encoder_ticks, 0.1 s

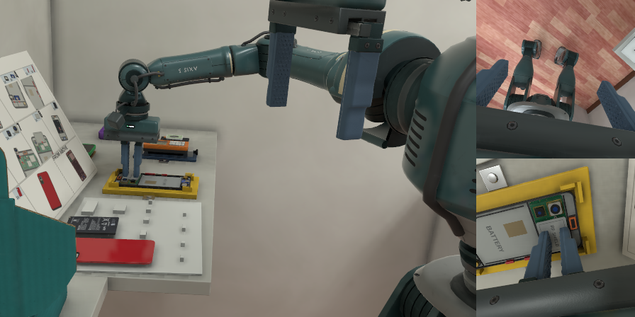R joints 48 92 -60 78 -86 78 -79, 345 -629 32, 1 0 -100, 91 -42 1, 12. L joints 127 16 -89 94 -53 98 -99, 351 10 322, 0 0 -100, 0 -100 0, 110. Torso joints 398. Camera 626 395 421, -44 -84 -31, -89 44 8
2599,3093,1363,2932,1067,2936,1149,12,3495,2234,1037,3122,1442,3164,924,110,398

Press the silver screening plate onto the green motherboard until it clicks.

2588,3080,1351,2918,1069,2921,1142,12,3495,2226,1036,3112,1442,3167,922,110,396
